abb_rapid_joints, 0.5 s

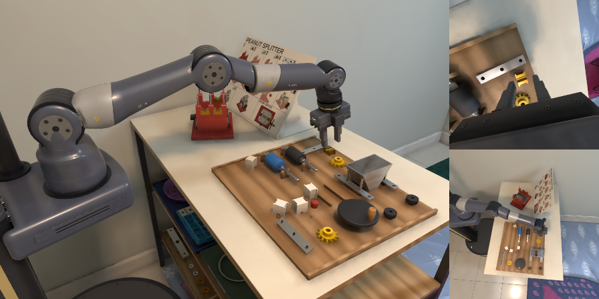R joints 24 83 12 3 73 -97, 738 -290 901, 21 -3 -98, 93 -29 21, 38. Torso joints 550. Base. Camera -94 -787 1423, 54 67 -51, 76 -65 -3
MoveAbsJ [24.1,83.2,11.7,3.2,73.4,-97.4], vmax, fine, tool0;
g_MoveTo 37.5;
Set_torso [550.2];
Set_base [0.0,0.0,0.0];

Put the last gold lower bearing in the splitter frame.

MoveAbsJ [24.0,82.9,12.2,3.2,73.1,-97.3], vmax, fine, tool0;
Set_base [0.0,0.1,0.0];
